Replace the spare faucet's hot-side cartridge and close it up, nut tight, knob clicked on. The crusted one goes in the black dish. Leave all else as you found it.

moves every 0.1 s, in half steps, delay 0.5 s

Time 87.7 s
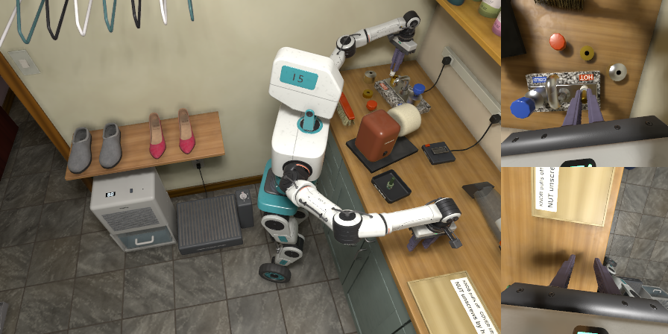C553 R635805379500600500401500484047e561743370 L671793617499600499455501589013e600748605

L499502497
hold
hold
hold
L500510500
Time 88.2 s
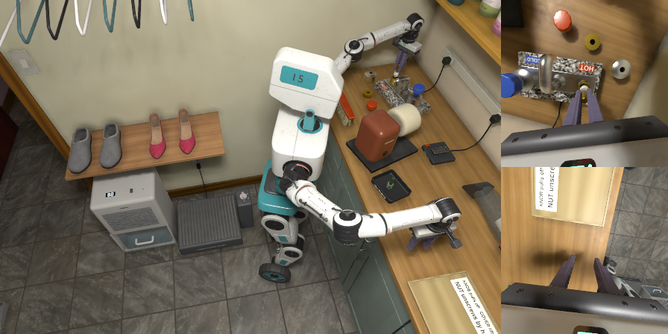C553 R635805379500600500401500484047e561743370 L677797620500600500441500581013e607749599

L500522500500498500500
L500522500500484500500
L500516500500470500500
L500516500500464500500
L500520500499464502500
L500526500499464502500
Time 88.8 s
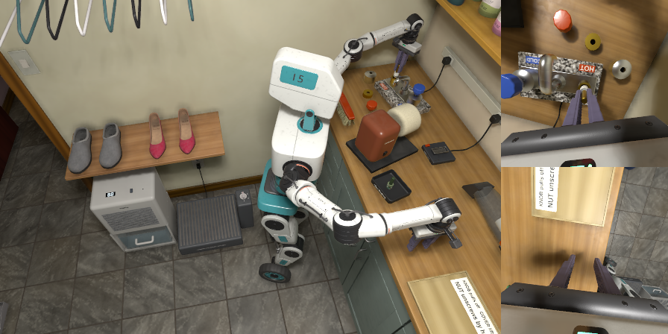C553 R635805379500600500401500484047e561743370 L677798620500600500441500581013e607750600

L500528500500464500500
L498528499500464500500
L500526500499466502500
L500526500496478503500
L500526500
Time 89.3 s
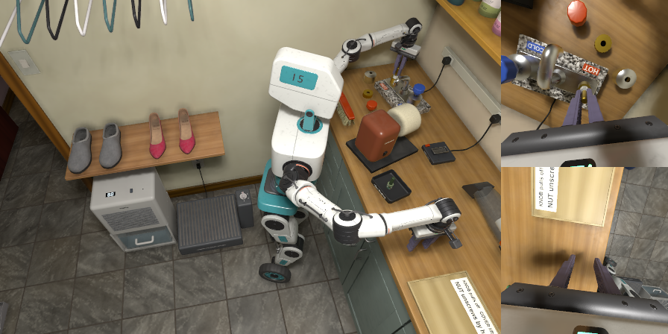C553 R635805379500600500401500484047e561743370 L677803620500600500423500563013e606752602

L500526500497498501500
hold
hold
R504500502 L500532500
L500538500
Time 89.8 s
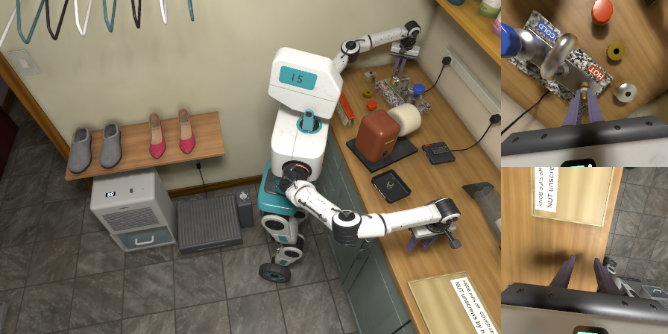C553 R635805379500600500401500484047e561743370 L677806620501600501408500538013e605753603

L500542500
L500546500
L500548500
hold
hold
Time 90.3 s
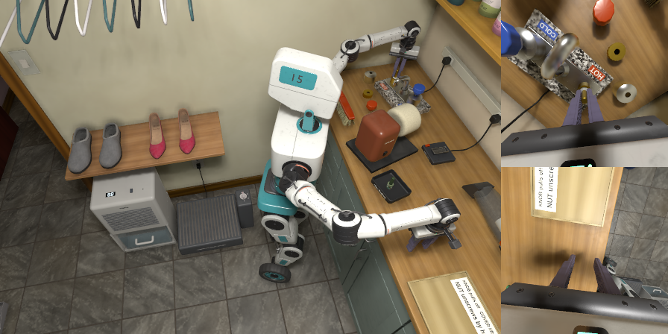C553 R635805379500600500401500484047e561743370 L677806620501600501407501537013e605753603

L500524500
L500506500495500504530
L500500500
hold
hold
hold
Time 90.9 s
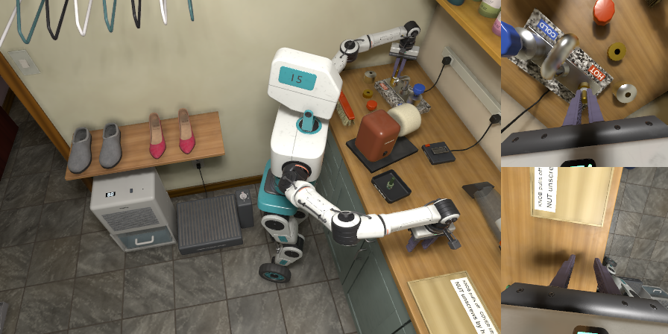C553 R634805379500600500401501484047e561743370 L677806620502600502407501537013e604753604

hold
L500498500500498500500
L500488500500484500500
L500474500500470500500
L501452498500466500500
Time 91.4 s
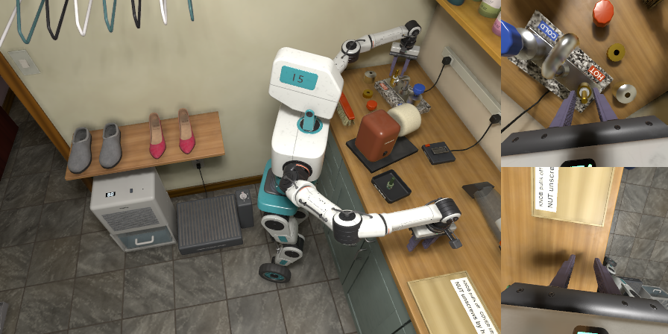C553 R635805379500600500401500484047e561743370 L677805620500600500407500537043e605753603

L496436498500464500530
L473452491500468500500
L447476484502472501500
L429492484500472500500
L415508477500470500500
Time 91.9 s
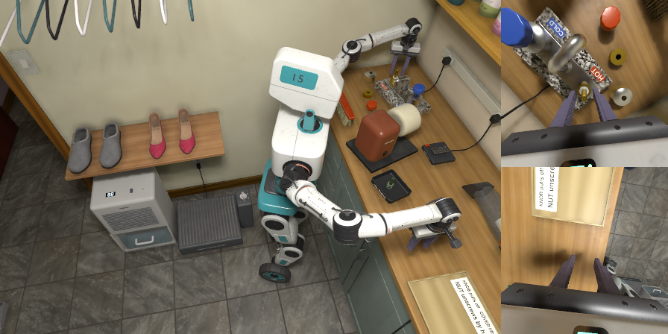C553 R635805379500600500401500484047e561743370 L677801620500600500403500523043e606752602

L407526471499466502500
L414544474499466502500
L427558481499468502500
L446576483496466503500
L462588487496464503500
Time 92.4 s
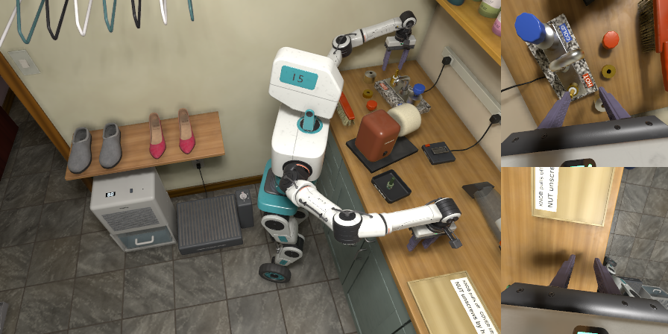C553 R635805379500600500401500484047e561743370 L664792616501600500400501493073e596749609

L475582492498464504500
L488566496499466502500
L496544500499480502500
L499526502
L500514500500498500500e494498504
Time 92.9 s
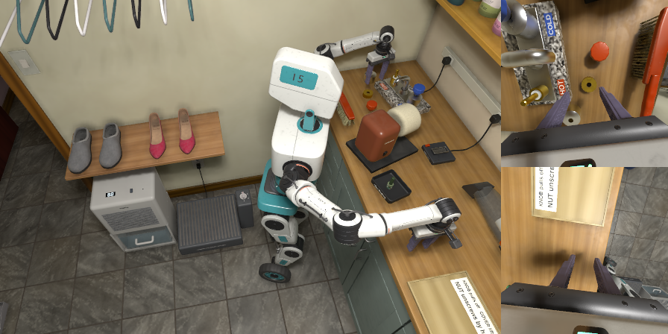C553 R635805379500600500401500484047e561743370 L645808610501600500408501461073e579770622

hold
L498504499
L500502500
hold
hold
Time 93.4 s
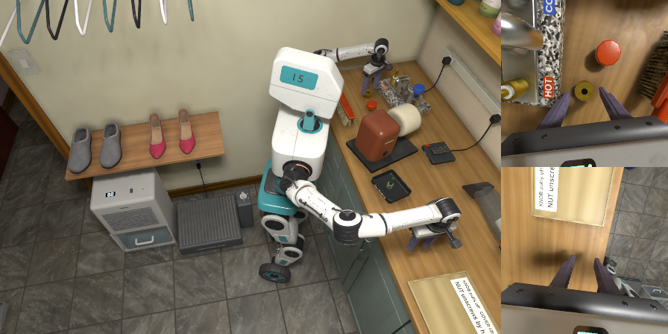C553 R635805379500600500401500484047e561743370 L643821610500600500418500443073e574779624

L500510500
L500522500
L500528500
L500524500
L500514500
hold
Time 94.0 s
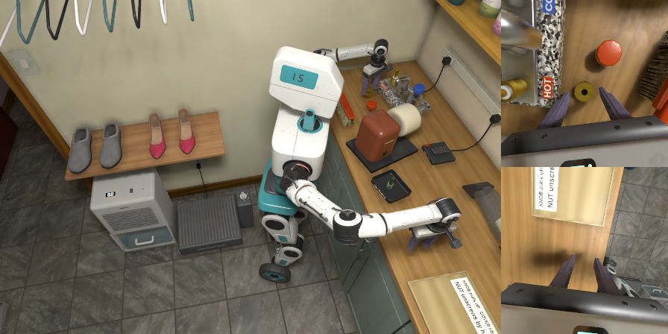C553 R635805379500600500401500484047e561742370 L643822610500600500418500443073e573779624

hold
L500500500500500500460
L500500500500500500460
L500500500500500500460
hold
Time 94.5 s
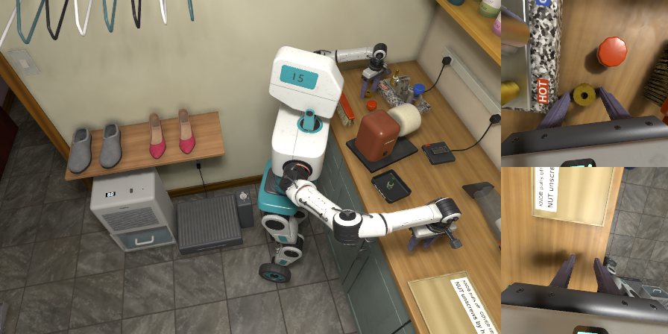C553 R635805379500600500401500484047e561742370 L643827610500600500418500443073e572780624

L500500500500500500460
L500500500500500500490
L500498500500500500490
L500488500500490500490
L500474500500478500500
L501450498500470500500
L503434499500466500500
L502446501500476500500
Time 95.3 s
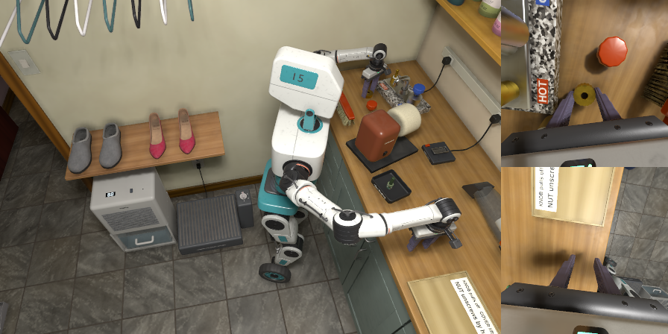C553 R635805379500600500401500484047e561742370 L643828610500600500418500443051e572781624

L504468502500486500500
L506478501500490500500
L506476501500492500500
L504476500500492500500
L504478500500492500500
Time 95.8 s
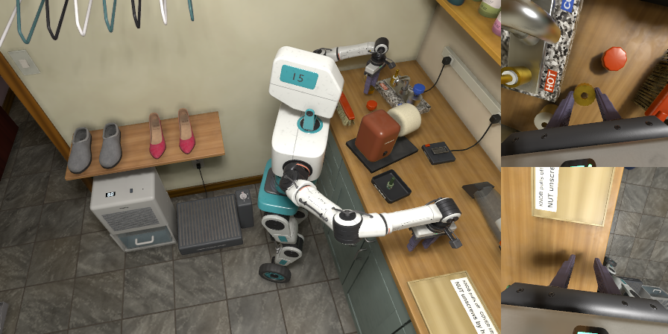C553 R635805379500600500401500484047e561742370 L643818610500600500432500427051e574777624

L506478501500494500500
L506476501500494500500
Re499500502 L512466504500486500500e508460493
L532442512500474500500e520428483
L557418525501462498500e543406468
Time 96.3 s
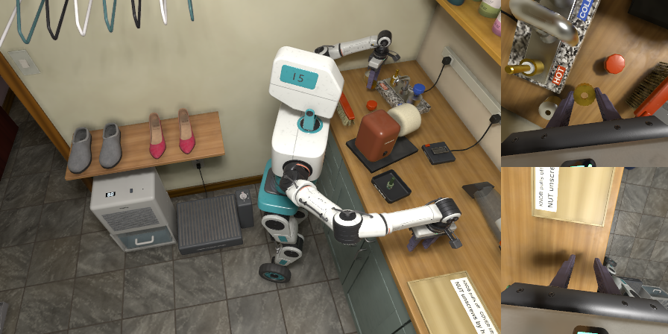C553 R635805379500600500401500484047e561742370 L644810610500600500440500420051e577774623

L575432525503462499500e559418454
L584464520502466501500
L584482520501468498500
L577492521501470498500
L566504520501472498500
